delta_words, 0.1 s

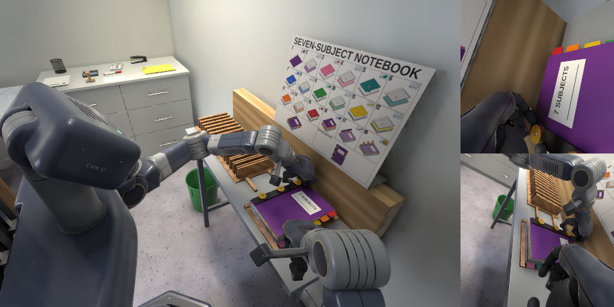R 127 479 263, 0 100 0, -1 0 100, 19, tips 17 24 106, 17 70 108, 6 44 74, -10 41 66, -21 39 60. L 224 549 566, 6 94 34, -99 0 17, 18, tips 17 -24 106, 17 -70 108, 7 -43 74, -10 -40 66, -22 -39 59. Base. Camera 594, 0 60 80, 100 1 0

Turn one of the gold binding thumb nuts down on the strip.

R close 1t500500500i500500500m500500500l500500500 L right 0 tipaway 0 close 6t501496500i501505500m500499499r500500500l500500500 B500500500
